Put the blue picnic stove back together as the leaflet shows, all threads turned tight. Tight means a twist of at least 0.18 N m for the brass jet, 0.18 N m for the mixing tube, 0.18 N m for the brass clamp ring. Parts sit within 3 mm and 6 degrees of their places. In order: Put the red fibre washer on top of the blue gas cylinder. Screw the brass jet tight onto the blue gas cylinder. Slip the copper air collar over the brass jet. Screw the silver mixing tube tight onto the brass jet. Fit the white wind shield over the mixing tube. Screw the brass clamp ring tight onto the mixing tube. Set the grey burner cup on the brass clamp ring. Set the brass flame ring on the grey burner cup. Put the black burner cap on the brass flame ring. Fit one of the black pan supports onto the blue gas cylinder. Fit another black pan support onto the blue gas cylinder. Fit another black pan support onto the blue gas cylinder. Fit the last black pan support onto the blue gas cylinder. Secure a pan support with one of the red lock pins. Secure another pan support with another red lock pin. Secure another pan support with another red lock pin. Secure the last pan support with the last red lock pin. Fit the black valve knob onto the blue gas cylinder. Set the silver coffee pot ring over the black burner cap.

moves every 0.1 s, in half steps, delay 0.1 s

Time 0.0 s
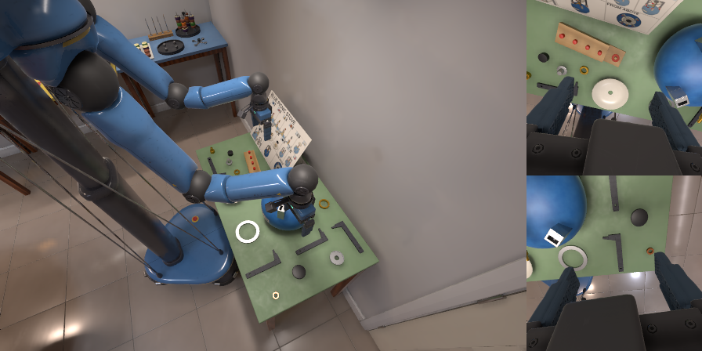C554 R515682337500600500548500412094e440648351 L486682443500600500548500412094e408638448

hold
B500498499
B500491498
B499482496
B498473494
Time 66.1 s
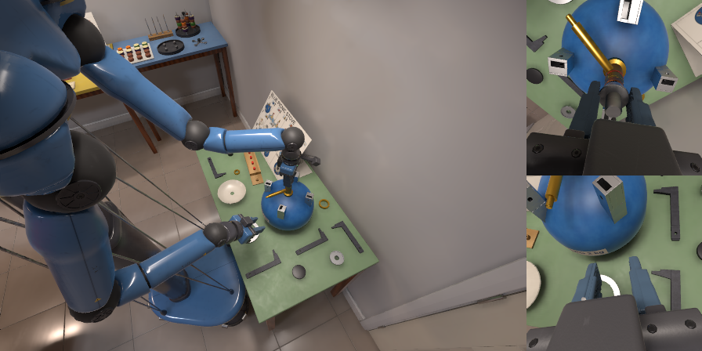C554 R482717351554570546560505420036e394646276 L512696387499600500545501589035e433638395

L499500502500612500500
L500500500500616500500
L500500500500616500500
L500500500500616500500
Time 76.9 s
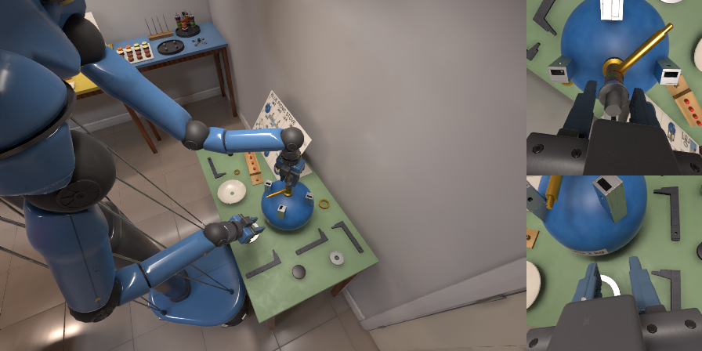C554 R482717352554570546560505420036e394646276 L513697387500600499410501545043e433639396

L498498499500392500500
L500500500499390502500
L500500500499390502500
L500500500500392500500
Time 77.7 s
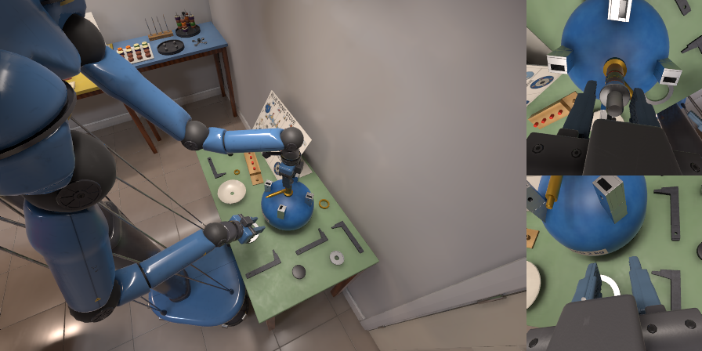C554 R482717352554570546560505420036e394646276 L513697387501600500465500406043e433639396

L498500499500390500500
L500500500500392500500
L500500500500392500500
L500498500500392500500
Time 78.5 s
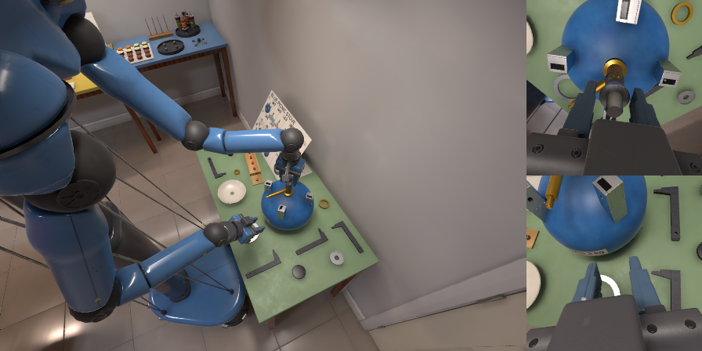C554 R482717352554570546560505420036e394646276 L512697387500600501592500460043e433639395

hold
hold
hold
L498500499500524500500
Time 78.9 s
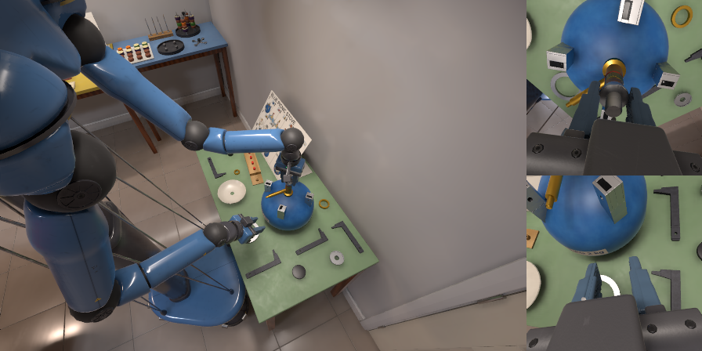C554 R482717352554570546560505420036e394646276 L513697387500600501592500461035e433639395

L498500499500570500500
L498500501499600502500
L498500501499610502500
L498500501500610500500
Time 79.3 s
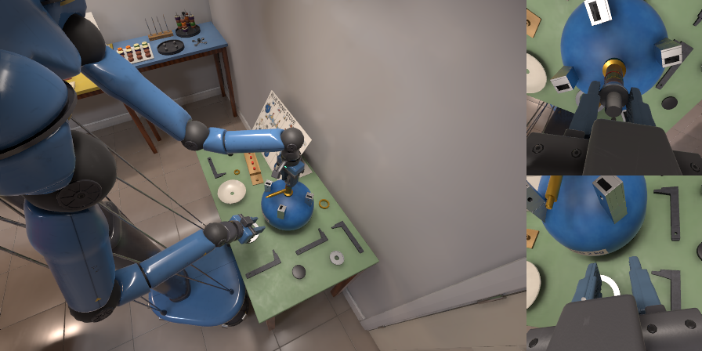C554 R482717352554570546560505420036e394646276 L513697387500600500558500418035e433639395

L498500501500610500500
L498500501500610500500
L498500501500610500500
L498500501500610500500
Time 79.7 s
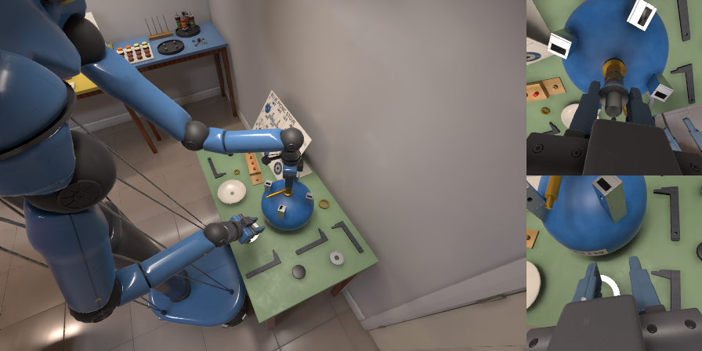C554 R482717351554570546560505420036e394646276 L513697387501600500477500403035e433639395

L498500501500610500500
L498500501500610500500
L497500503500610500500
L499500504500610500500
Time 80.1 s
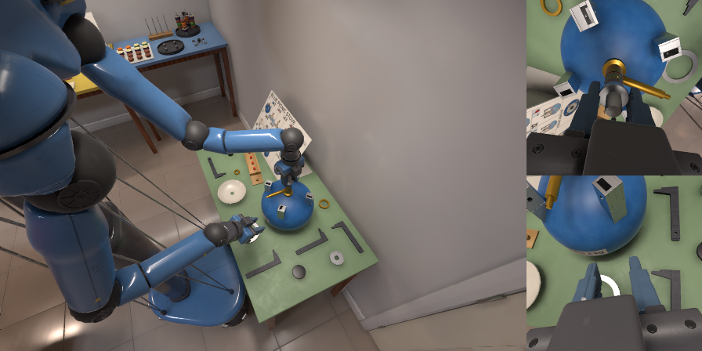C554 R482717351554570546560505420036e394646276 L513697387501600499412500453035e433639395

L499498504502610501500
L499498504502610501500
L499498502500610500500
L499498502500586500500
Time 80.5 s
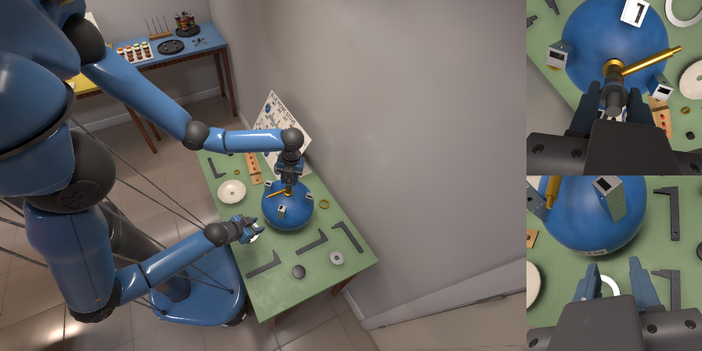C554 R482717351554570546560505420036e394646276 L513697387500600499406500533035e433639395

L499498502500544500500
hold
hold
L498500499500504500510
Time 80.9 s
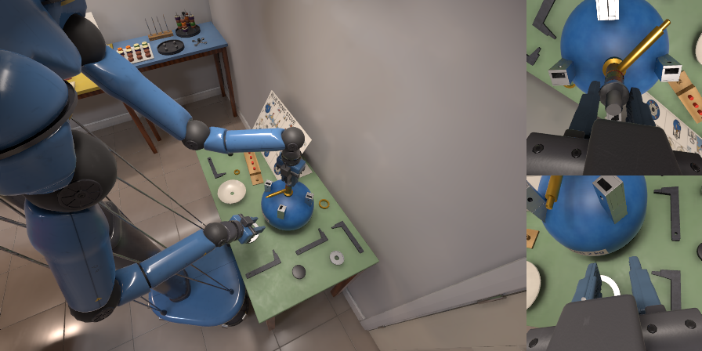C554 R482717352554570546560505420036e394646276 L513697387500600499419500558035e433638396

L498500499500502500508
L498500499500502500500
hold
hold
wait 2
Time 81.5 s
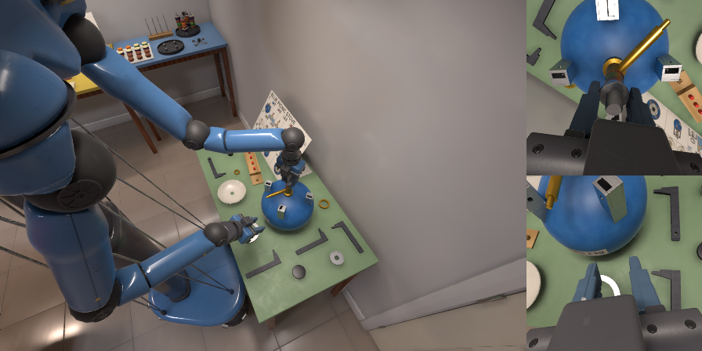C554 R482717352554570546560505420036e394646276 L513697387500600500419500559035e433638395

hold
L500494500
L500480500
L499466502
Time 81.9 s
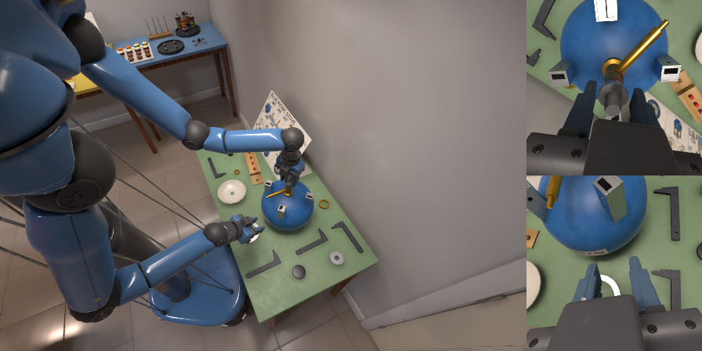C554 R482717352554570546560505420036e394646276 L512697387500600499420500560043e433639395

L497452503498494499500
L490448507496486499500
L469462522494474500500
L449484539492464500473
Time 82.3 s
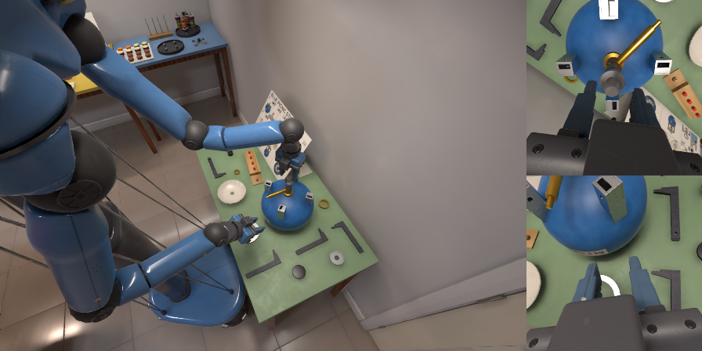C554 R482717352554570546560505420036e394646276 L512687388501600498417502555043e432639396

L435508552487454500500
L427526558485446502500
L429536557485444502500
L433542551484444504500
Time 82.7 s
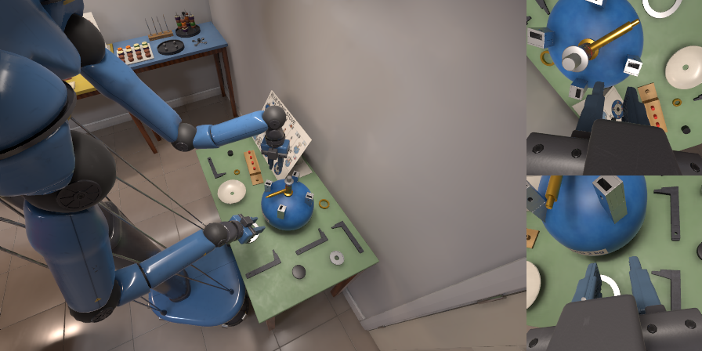C554 R482717352554570546560505421036e394646276 L498688398503599489403505524019e419647402

L439544547484444506500
L442544543485444508500
L442544543485444510500
L444546542483446510500
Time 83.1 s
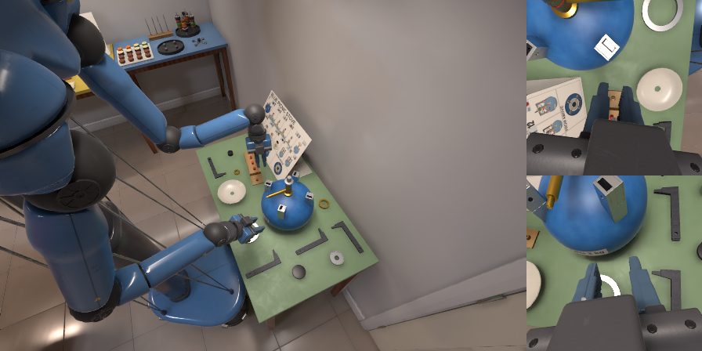C554 R482717352554570546560505420036e394646276 L484697409506598479402501480016e403652405

L444548542482446511500
L444550542483446514500
L445550540483446516500
L447550539483446516500
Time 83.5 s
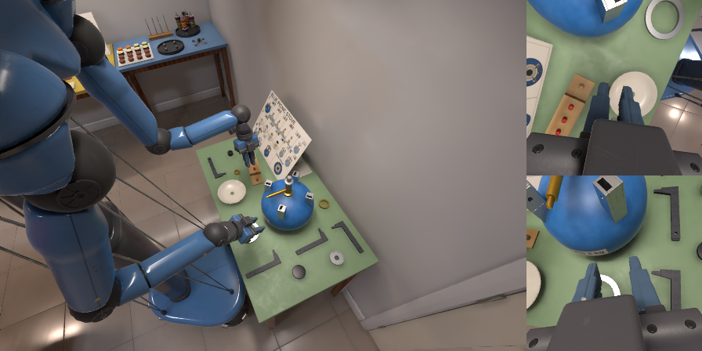C554 R482717352554570546560505420036e394646276 L471708419509595469420488442016e393654406

L447554539482448518500
L445556538482448520500
L445560538481448522500
L443562538481450522500
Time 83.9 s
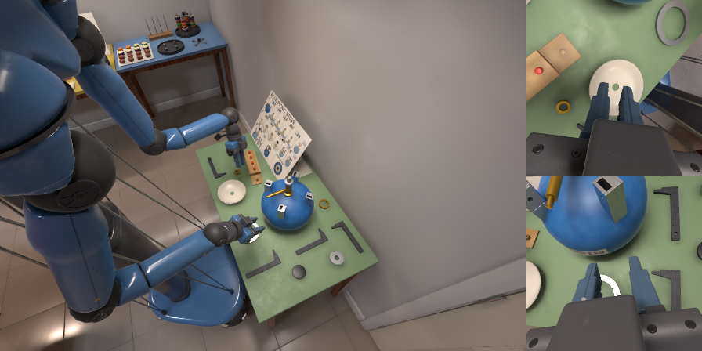C554 R482717352554570546560505420036e394646276 L459720427511591459453468418016e388655406

L443568538481452524500
L444574534482452526500
L450578527485458525500
L458576517486464521500
